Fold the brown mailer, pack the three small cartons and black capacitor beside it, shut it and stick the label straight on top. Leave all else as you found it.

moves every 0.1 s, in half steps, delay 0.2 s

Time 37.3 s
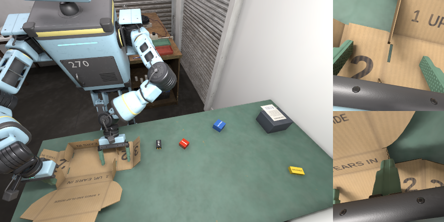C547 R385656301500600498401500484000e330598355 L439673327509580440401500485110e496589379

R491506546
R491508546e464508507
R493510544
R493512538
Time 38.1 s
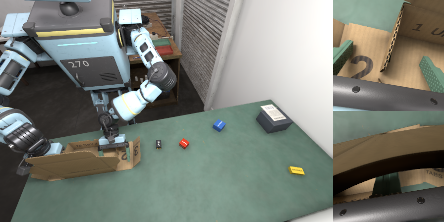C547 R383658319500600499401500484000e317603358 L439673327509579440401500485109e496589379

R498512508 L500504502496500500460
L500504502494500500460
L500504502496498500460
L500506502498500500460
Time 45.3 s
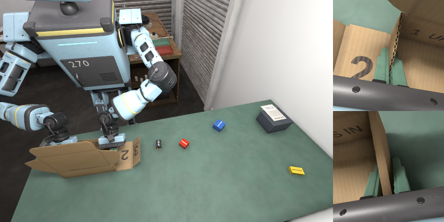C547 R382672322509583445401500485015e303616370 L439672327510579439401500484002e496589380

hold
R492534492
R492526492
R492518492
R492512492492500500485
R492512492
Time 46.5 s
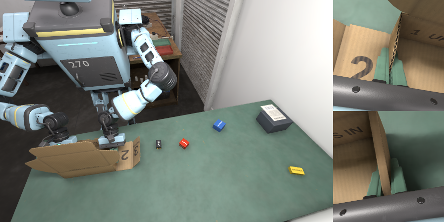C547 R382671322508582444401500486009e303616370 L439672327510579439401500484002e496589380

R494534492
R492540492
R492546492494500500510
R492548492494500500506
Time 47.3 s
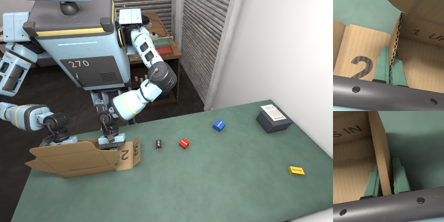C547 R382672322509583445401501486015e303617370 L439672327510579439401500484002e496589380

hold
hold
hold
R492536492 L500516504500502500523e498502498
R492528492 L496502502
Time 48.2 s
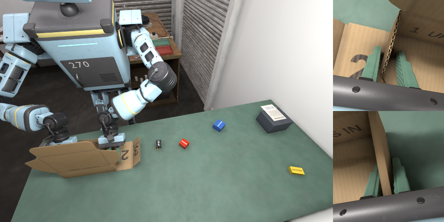C547 R382671322508583445401500485015e303617370 L438672327509579440401500485025e496587379

L506416524534502511500e530420512
L514432532540502517500
R496516494494500500497 L533460537540504525500
L554484533536506531475
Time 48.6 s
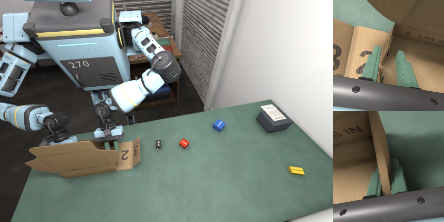C547 R382671322508582444401500486009e303616370 L439656331504589455401498486025e503572382

L576502527527508536500
L594508521519508542500
L604512520515506544500
L604514518513506544500
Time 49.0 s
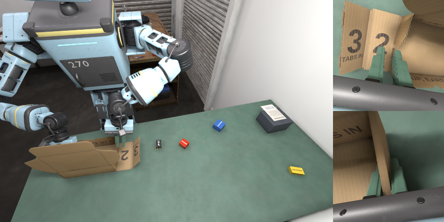C547 R382671322508582444401500486009e303616370 L453652338480595478403477488000e522573398

L596524515513508542500
L582536513511508542500
L542564509505506538500e502554516
L496584500500504532500e484560492
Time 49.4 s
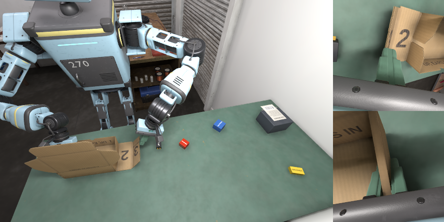C547 R382671322508582444401500486009e303616370 L474655341449585488415448488000e532582414

R496514494494500496500 L456572493500502518500
R496514494494500490500 L436544489
R496514494494500488500 L426526489
R496516494496500488500 L426522489
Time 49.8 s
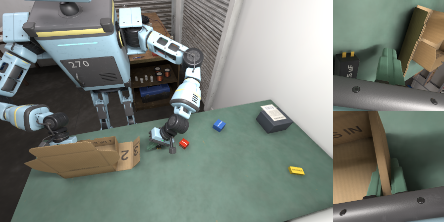C547 R382671322510582444401502486009e302616371 L472668341434574490427433489000e528592411

L440514489e480506472
L456504491500500500500e486498478
R498514494492500504500 L468492494500500502500e492494488
R498514494492500508500 L474480496500500504540
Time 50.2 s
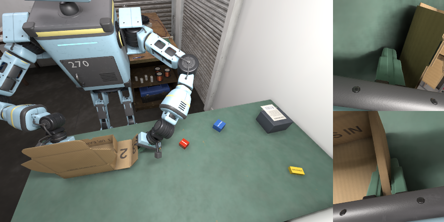C547 R382671322515582445401508486009e300616371 L458672339434574490426433489000e524594405

R498514494492498510500 L470470498500500508540
R500514494492498510500 L466464495498502510540
L474464496498500514540
L482464496498500516500
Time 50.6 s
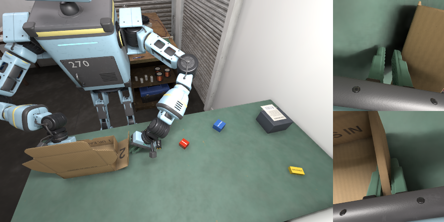C547 R382671322510583444401502486009e302616370 L453667339431572490429430489027e524593404

L484468498498500516500
L478472496498500514500
L466482493500500506500
L454490491502500494500e484482470
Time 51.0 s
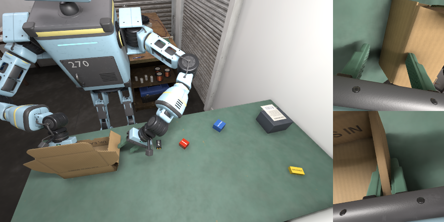C547 R382671322509583444401501486009e303616370 L448659338424564488437423491060e525594406

L446496491504500480500e473460450
L448502489504500468483e465444439
L464506489497494462500e463428441
L482514490491488460500
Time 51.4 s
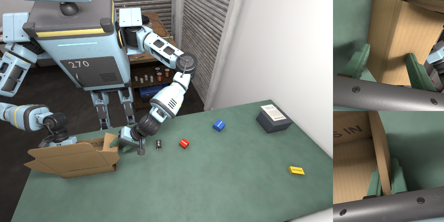C547 R382671322508583444401500486009e303616370 L438657337429570490431429490057e519586396

L490512490487486460500
L494514490487486460500
L498516492487488460500
L500520490483490456500e443474463
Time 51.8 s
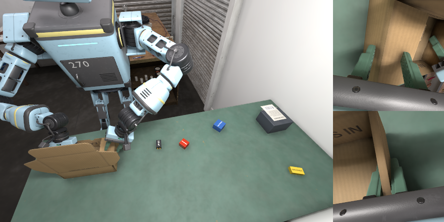C547 R382671322508583444401500486009e303616370 L434659335454586479413451488043e509568385

L500522488477490454500e456522471
L500522486471490456500e464550477
L502522486469492460500e458548475
L500520486471494466500e454538477
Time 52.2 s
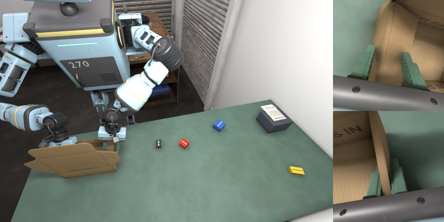C547 R382671322508583444401500486009e303616370 L434663333486592462403480487043e498569379

L500522488474496474491e460534481
L504520490480498486500e478530492
L508526498492500494490e498532500
L506528500500500500490e506528504
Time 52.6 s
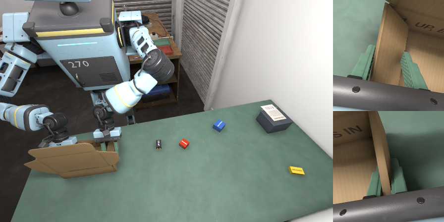C547 R382671322508583444401500486009e303616370 L434666331508582443401499485036e491576375

L508528500502500500490
L508530500502500502490
L510536500e512532508
L510538500e514538510
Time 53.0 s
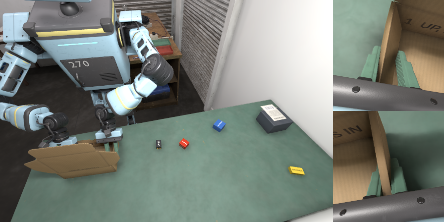C547 R382671322508583444401500486009e303616370 L436668331509580440401501485024e492579376

L508534500506500502481e512534510
L508524500504500500500e510524508
hold
L504524498
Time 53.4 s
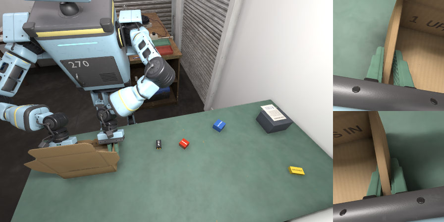C547 R382671322508583444401500486009e303616370 L437670331509580441401500485013e495583378

hold
L502530498
L502540498
L502546498
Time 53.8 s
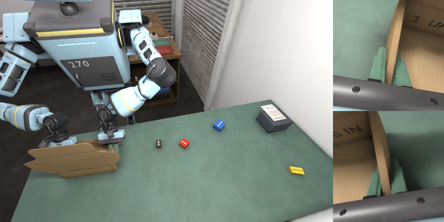C547 R382671322508583444401500486009e303616370 L438671332509580441401500485009e495583378

L502552498502500500510
L502554498502500502506
L504546498
hold
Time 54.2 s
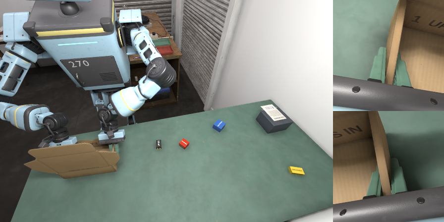C547 R382671322508583444401500486009e303616370 L437672332508582443401500486019e495584378

hold
L506540494
hold
hold
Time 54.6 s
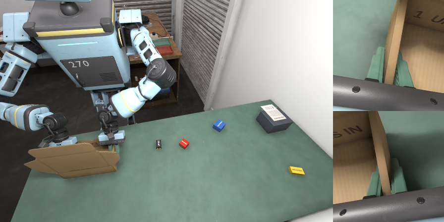C547 R382671322508583444401500486009e303616370 L437673332507583445401499486015e495584378

R500506498496500500500 L506528494
R502500500498500500500 L506516494
R502498500500500500500 L504502494e496504500
L504494492
L504494494
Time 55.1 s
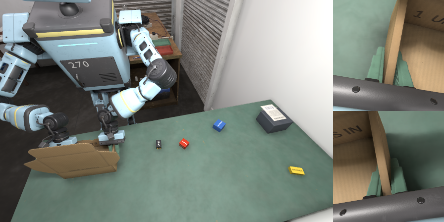C547 R382671322508583444401500486009e303617370 L437672332507583445401499486014e495584378

L502500498
hold
L500502502500500500493
hold
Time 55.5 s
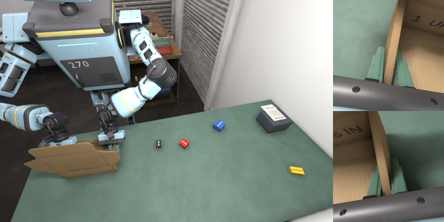C547 R382671322508582444401500486009e303616370 L438671331508581442401500486014e495583378

hold
L498504502500500500500
R504504502 L500504500
R516504502500502500500 L512504498500502500497
R532502506500504500500 L530502496500504500500
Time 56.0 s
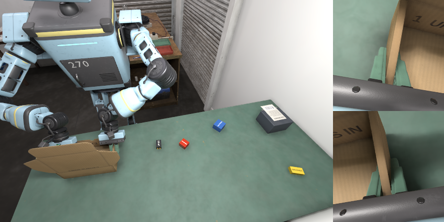C547 R382671322508582444401500486009e303616370 L438671331509581442401500485009e496583378

R552502509500508500500 L548502495500508500500
R566502511500510500500e568514485 L562502491500510500500
R572502511500510498500 L568502491500510500500e561502541
R572500511500510498500 L570502491500510500500e559500543
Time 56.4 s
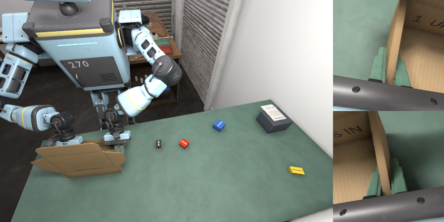C547 R391671323505582443400500491009e313619368 L448671330506581441400500491009e504582383

R572500511500510500500 L570502491500510500500e553498543
R570498509500510500500 L566502489500510500500e549504545
R558500509500508500500 L556502493500508500500e539504539
R542500507500506498500 L540502495500506500500
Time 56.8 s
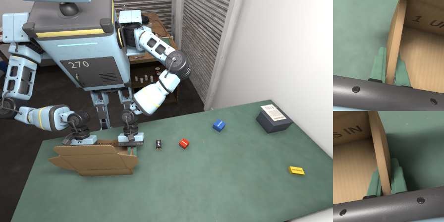C547 R406671325500582443400500499009e330621366 L463671327501581441400500498009e516582392

R522500504 L520500496
hold
hold
R502502500500500500521 L498502500500500500521
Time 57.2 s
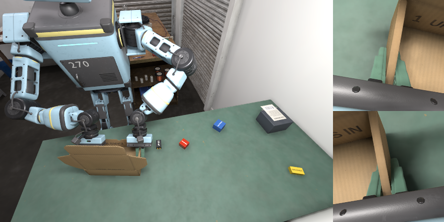C547 R412671326499582443400500502009e336622367 L468671327499581441400500501009e519581396

hold
hold
hold
hold
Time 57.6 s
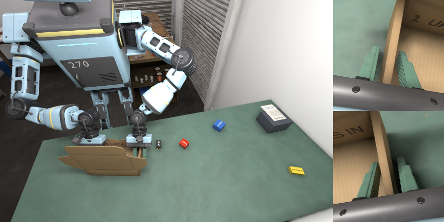C547 R412671326499582443400500502030e336622367 L468671327499581441400500501030e519581395

hold
R498498502 L502498502
R498482506 L502482506
R500462512 L500460512
R502436518 L500434520
R502420524500498500500e500474482 L502422524e524450524
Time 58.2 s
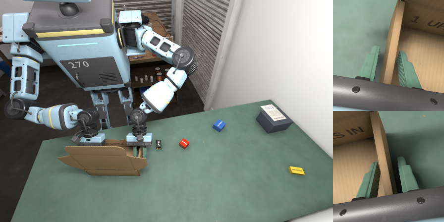C547 R412667327499582443400500502030e336621366 L468667328499581441400500501030e521579397

R506426518500494500500e502470482 L512430520e522452526
R514448514500486500500 L528450514502498500500e525470534
R536472521500466500500 L570474519504496500500e543496565
R556488533500446500500 L608492530504496500500e557510595
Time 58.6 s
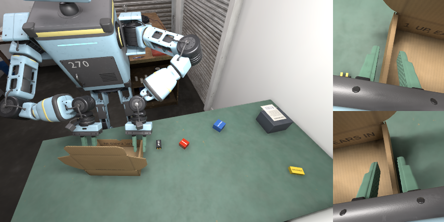C547 R414651332505582443400501493030e336616363 L473651333500581442400500501030e526570403

R563494539498436500500 L625500536504496500500e554512607
R561496541498434500536 L625502536504496500500
R561498541500434498500 L625500536504494500500
R561498539500434498500 L623500536504494500540
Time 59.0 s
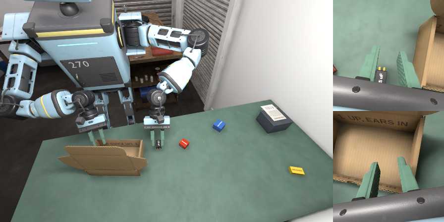C547 R426650339527582449412500453034e335613361 L496651339501583444400500498030e538572425

R561498539500434500500e506478490 L627502536504496500540
R561496539500438500500e512474488 L625500536504496500538
R550496531500448498500 L625500536504494500500
R534498523500462498500 L623500536504496498500
